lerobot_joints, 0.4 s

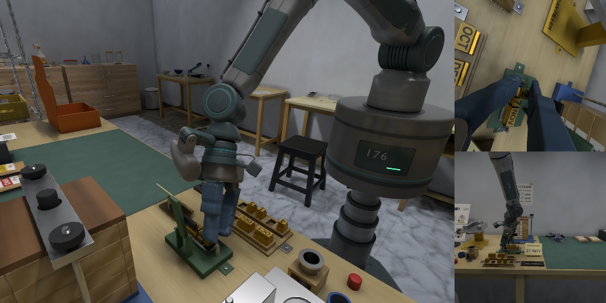R joints 33 60 84 57 28 19, 675 -299 826, 47 17 -87, 87 -23 43, 20. Torso joints 229. Base. Camera 984 -114 1157, -81 -42 -40, -47 88 3
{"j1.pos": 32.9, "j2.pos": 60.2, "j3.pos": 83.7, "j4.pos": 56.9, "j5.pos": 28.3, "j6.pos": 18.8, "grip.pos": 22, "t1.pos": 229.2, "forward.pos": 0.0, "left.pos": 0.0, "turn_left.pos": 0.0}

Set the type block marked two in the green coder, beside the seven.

{"j1.pos": 33.0, "j2.pos": 61.3, "j3.pos": 83.0, "j4.pos": 57.4, "j5.pos": 28.2, "j6.pos": 18.0, "grip.pos": 0, "t1.pos": 229.2, "forward.pos": 0.1, "left.pos": 0.0, "turn_left.pos": 0.0}
